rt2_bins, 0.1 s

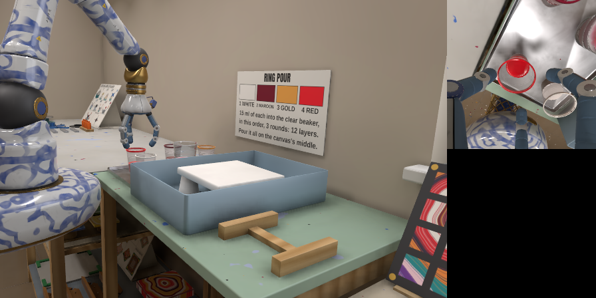R 382 171 105, -1 1 -100, 6 -100 -1, 77, tips 0 -47 147, 40 23 147, -40 23 147. Base. Camera 5 -863 290, 56 81 -18, 83 -56 4

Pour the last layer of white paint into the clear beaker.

0 127 118 128 127 128 142 116 128 128 128 128 128 128 128 128 128 128 128 128
